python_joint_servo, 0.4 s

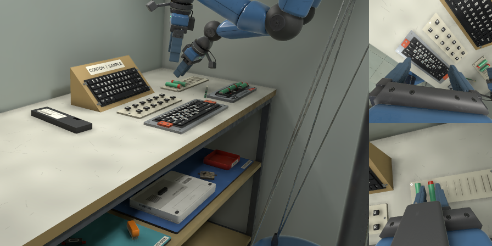R joints 1 12 66 -6 -42 9, 625 -236 60, 59 -7 -81, -12 -99 0, 26. L joints -11 9 103 1 -106 -143, 502 132 205, 12 -4 -99, 43 -90 9, 94. Torso joints 845. Base. Camera -15 1369 443, 33 -89 -32, -93 -37 7
right.servo_j([0.010, 0.207, 1.156, -0.099, -0.734, 0.158])
right.gripper.move(0.026)
left.servo_j([-0.187, 0.165, 1.805, 0.018, -1.847, -2.496])
left.gripper.move(0.094)
torso.move(0.845)
base.move(0.000, 0.000, 0.000)

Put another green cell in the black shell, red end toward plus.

right.servo_j([0.012, 0.215, 1.118, -0.096, -0.704, 0.152])
